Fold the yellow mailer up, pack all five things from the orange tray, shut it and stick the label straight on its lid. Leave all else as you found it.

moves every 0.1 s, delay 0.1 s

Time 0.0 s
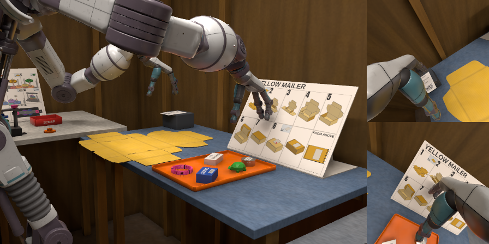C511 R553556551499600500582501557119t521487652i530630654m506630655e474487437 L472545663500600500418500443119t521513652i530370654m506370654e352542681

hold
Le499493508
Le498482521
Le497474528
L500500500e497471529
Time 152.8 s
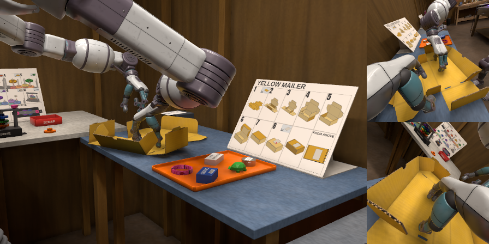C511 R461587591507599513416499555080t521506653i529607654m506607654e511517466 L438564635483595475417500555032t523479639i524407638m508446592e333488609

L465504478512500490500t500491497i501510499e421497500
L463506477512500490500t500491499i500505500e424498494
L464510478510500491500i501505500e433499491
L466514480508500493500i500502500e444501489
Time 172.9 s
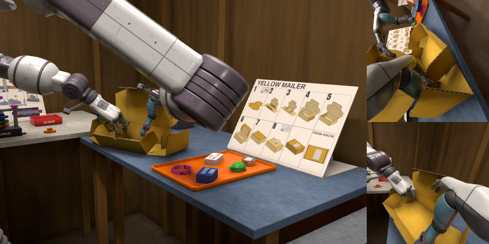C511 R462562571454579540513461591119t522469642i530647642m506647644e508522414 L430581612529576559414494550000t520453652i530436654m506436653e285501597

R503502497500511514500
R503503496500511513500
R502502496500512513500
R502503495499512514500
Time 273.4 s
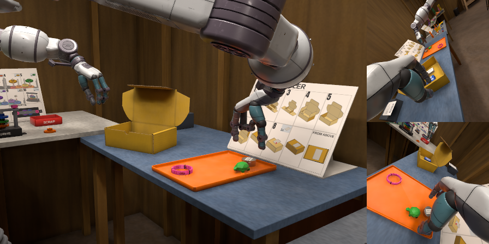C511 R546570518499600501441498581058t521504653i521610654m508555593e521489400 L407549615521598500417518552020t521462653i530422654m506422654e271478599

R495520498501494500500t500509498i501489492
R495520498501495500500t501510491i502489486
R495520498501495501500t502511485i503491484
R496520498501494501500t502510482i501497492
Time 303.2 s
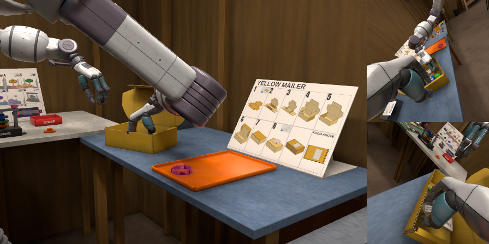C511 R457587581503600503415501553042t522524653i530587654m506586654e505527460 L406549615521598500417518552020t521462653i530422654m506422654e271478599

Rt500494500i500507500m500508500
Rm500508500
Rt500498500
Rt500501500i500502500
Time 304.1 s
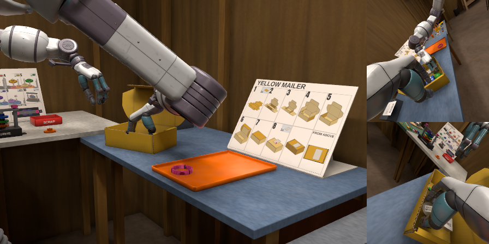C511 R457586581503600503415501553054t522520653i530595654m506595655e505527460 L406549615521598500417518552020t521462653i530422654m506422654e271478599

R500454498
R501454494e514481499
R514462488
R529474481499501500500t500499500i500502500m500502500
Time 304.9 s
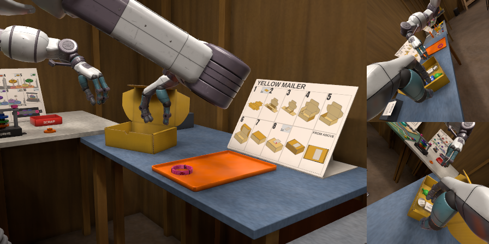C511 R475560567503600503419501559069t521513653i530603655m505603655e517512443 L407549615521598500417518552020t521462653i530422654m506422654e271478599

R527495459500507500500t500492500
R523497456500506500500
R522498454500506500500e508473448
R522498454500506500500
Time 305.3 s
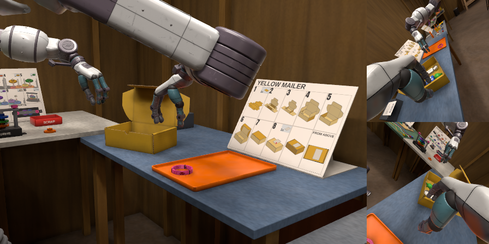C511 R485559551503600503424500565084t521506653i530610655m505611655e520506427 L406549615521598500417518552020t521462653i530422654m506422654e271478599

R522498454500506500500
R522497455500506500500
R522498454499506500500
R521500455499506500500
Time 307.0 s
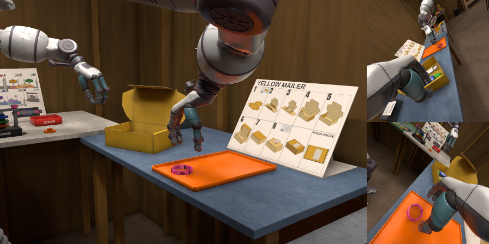C511 R498572512502600500437501578085t521506653i530610655m505611655e519480389 L407549615521598500417518552020t521462653i530422654m506422654e271478599

R495534497499500501500
R498527498
R500518500
R500512500
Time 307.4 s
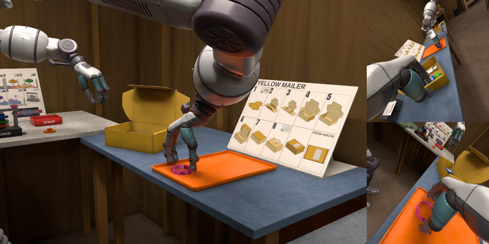C511 R495584511500600499437501578085t521506653i530610655m505611655e518486390 L406549615521598500417518552020t521462653i530422654m506422654e271478599

R500508500e500501502
hold
hold
R500503499
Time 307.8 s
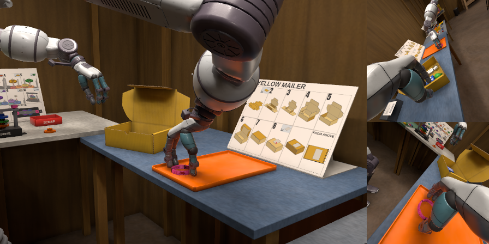C511 R495587511501600500437500578084t521506653i530610655m506610654e518487391 L406549615521598500417518552020t521462653i530422654m506422654e271478599

Rt500503500i500498500m500498500
Rt500506500i500495500m500495500
Rt500506500
Ri500494500m500495500
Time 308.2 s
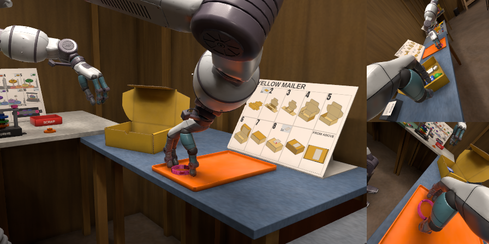C511 R495587511500600500437500578079t521509653i530609654m506607654e518487391 L406549615521598500417518552020t521462653i530422654m506422654e271478599

Rt500505500i500494500m500495500
Ri500494500m500495500
Rt500505500i500494500m500495500
Rt500505500i500494500m500495500
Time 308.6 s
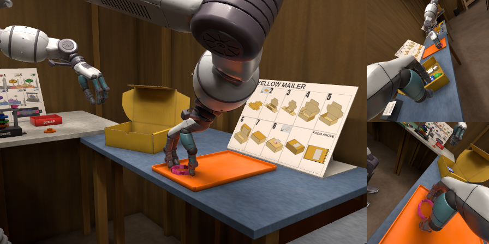C511 R495587511500600500437500578071t521512653i530606654m506602654e518487391 L406549615521598500417518552020t521462653i530422654m506422654e271478599

Ri500494500m500495500
R501502499t500504500m500496500
R501498499t500504500i500494500m500496500
R501493499t500499500m500500501
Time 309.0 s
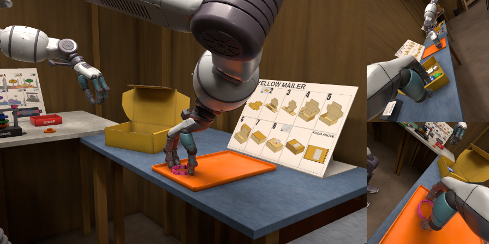C511 R495587511500600499437501578063t521516653i530601654m506598654e518487391 L406549615521598500417518552020t521462653i530422654m506422654e271478599

R501487500t500499500i500495500
R500485500i500495500
R499491500
R500497500t500504500i500499500m500498499
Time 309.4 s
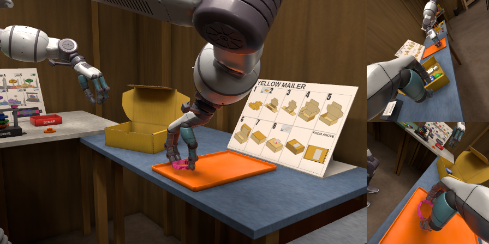C511 R495582511501600499437501578063t521514653i530596654m506598655e519484390 L406549615521598500417518552020t521462653i530422654m506422654e271478599

Rt500509500i500498500m500497499
Rt501513499i500496500m500496499
R500497500i500494499
R500479500t501511499i500492499m500495499
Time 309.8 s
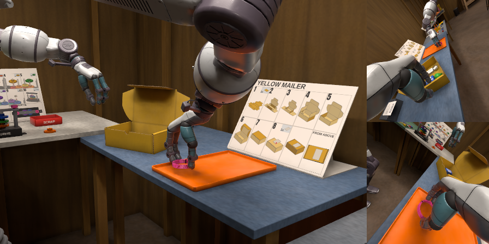C511 R496582511501600499437501578060t521517653i530597655m505597654e519483390 L407549615521598500417518552020t521462653i530422654m506422654e271478599

R499460501
R498453505500499500500
R496457511501498500500
R492471526501496500500
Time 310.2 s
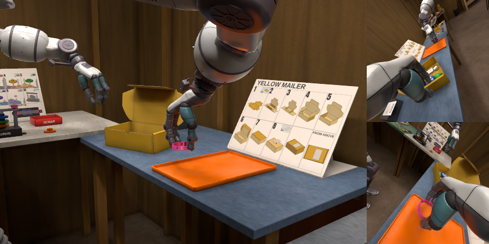C511 R495565513501600500437501577059t522517653i530596654m505596654e520476388 L406549615521598500417518552020t521462653i530422654m506422654e271478599

R489486539501494499500
R487497547501494499500
R487499548501494499500
R485499547501494499500e501537547
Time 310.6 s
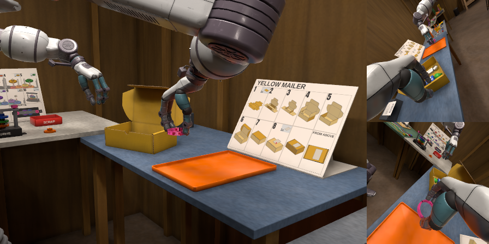C511 R490560529502600502431500572059t522517653i530596654m505596654e521488399 L407549615521598500417517552020t521462653i530422654m506422654e271478599

R485498547502494498500
R486498547502494498500
R486499547502494499500
R486499547502495499500
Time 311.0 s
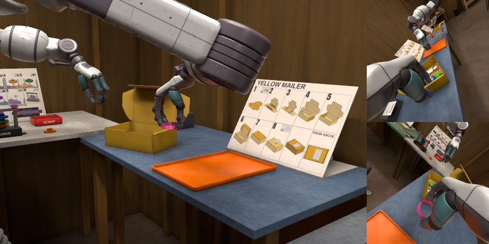C511 R484559552504600504423500564059t522517653i530596654m505596654e520506425 L406549615521598500417517552020t521462653i530422654m506422654e271478599

R485500547502495498500
R481500545502494498500
R476502542501494498500
R470504537502494498500
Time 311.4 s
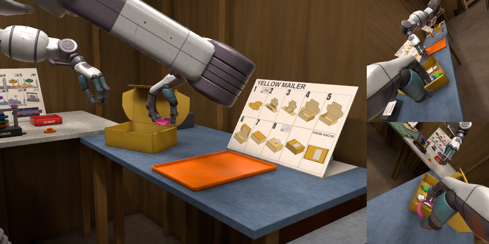C511 R477559570505600506419500558059t522517653i530596654m505596654e517512442 L407549615521598500417517552020t521462653i530422654m506422654e271478599

R465507531502495499500e489511537
R465512526501497499500
R470514522
R482509513
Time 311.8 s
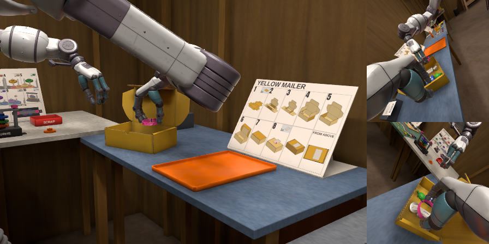C511 R463563583506599508415501553059t522517653i530596654m505596654e512518459 L406549615521598500417518552020t521462653i530422654m506422654e271478599

R494503504
hold
R500500499501500501500
hold
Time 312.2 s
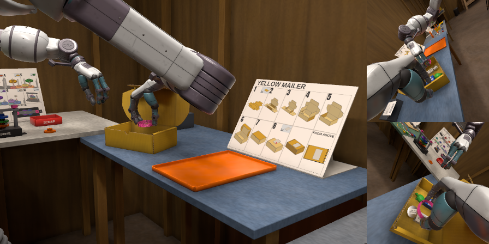C511 R460565585507599508415501553059t522517653i530596654m505596654e510520463 L407549615521598500417518552020t521462653i530422654m506422654e271478599

R501502501
R504511504
R506522508
R507528509
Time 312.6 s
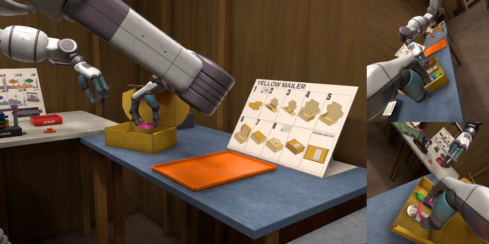C511 R461570587506599508415500553059t522517653i530596654m505596654e508521463 L406549615521598500417518552020t521462653i530422654m506422654e271478599

R506526508
R504521504
R501516501
R499511499
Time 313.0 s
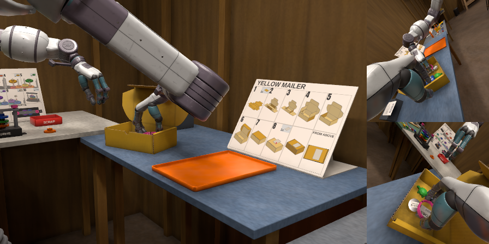C511 R463578589506599508415500553059t522517653i530596654m505596654e506524464 L407549615521598500417518552020t521462653i530422654m506422654e271478599

R499508499t500508500i499495500m501497500
R500504500t500503500i500498500m500499500
Rt500499500i500501500m500501500
hold
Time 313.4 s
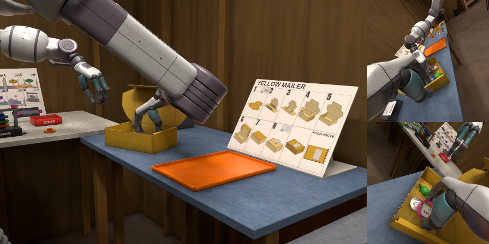C511 R463581589506599509415500553061t521516653i530597655m506597655e505525464 L406549615521598500417518552020t521462653i530422654m506422654e271478599

Rt500499500i500501500m500501500
Ri500501500m500501500
Rt500497500i500503500m500503500
Rt500496500i500506500m500506500
Rt500497500
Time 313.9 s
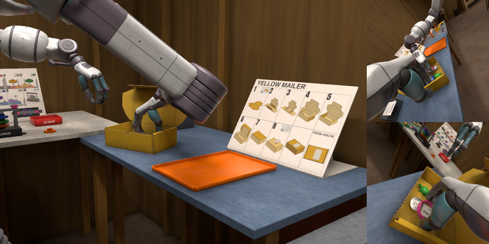C511 R463581589506599509415500553066t521513653i530600655m505599654e505525464 L406549615521598500417518552020t521462653i530422654m506422654e271478599

Rt500499500
hold
hold
R499484498
R497468495
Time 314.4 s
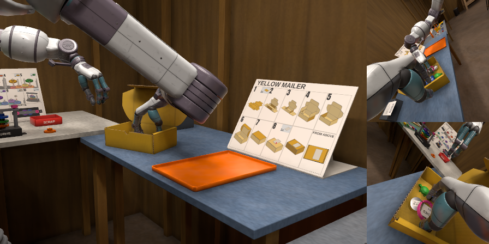C511 R463581589506599509415500553072t521512653i530604655m505604654e505525464 L406549615521598500417518552020t521462653i530422654m506422654e271478599

R494461491
R492468486
R495480490
R498493497
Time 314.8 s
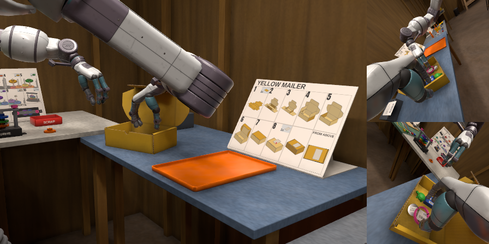C511 R460566584506599509415501553072t521512653i530604655m505604654e510520461 L406549615521598500417518552020t521462653i530422654m506422654e271478599

hold
hold
hold
hold
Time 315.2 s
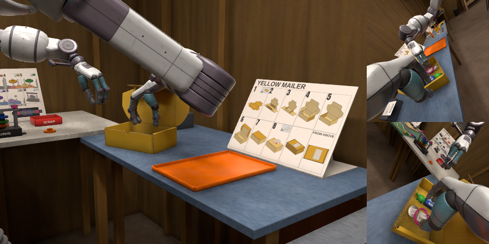C511 R460565584506599509415500553072t521512653i530604655m505604654e510521461 L407549615521598500417518552020t521462653i530422654m506422654e271478599

hold
R500499500
hold
hold
